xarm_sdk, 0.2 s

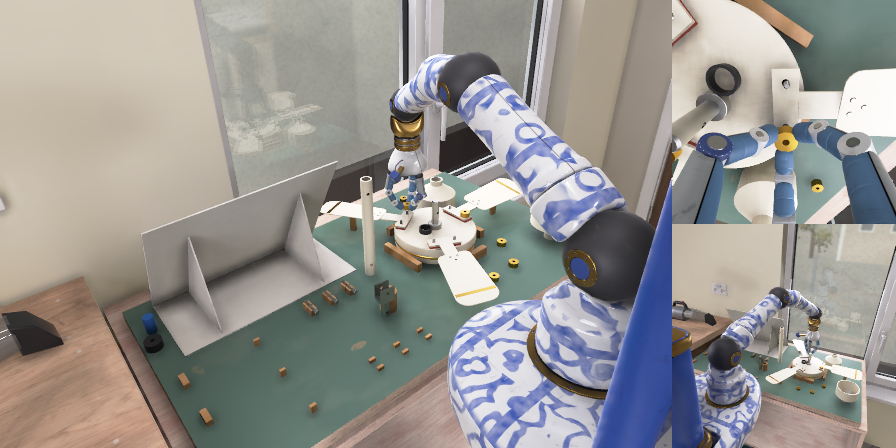R 634 -190 115, -1 -1 -100, 100 0 -1, 15, tips 0 -14 146, 15 9 146, -13 8 146. Base. Camera -174 554 733, 72 -47 -52, -58 -81 -8
arm.set_servo_cartesian([634.2, -189.7, 115.3, -179.7, 0.3, 89.9])
arm.set_gripper_position(92)
arm.move_thumb(0.0, -14.2, 146.1)
arm.move_index(15.3, 8.7, 145.9)
arm.move_middle(-13.3, 7.8, 145.8)
base.move(0.0, 0.0, 0.0)

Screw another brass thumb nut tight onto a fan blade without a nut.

arm.set_servo_cartesian([634.4, -189.8, 111.0, -180.2, 0.4, 90.4])
arm.set_gripper_position(4)
arm.move_thumb(0.0, -4.9, 141.7)
arm.move_index(2.7, 1.7, 139.4)
arm.move_middle(-1.6, 0.7, 139.0)
base.move(-0.1, -0.1, 0.0)
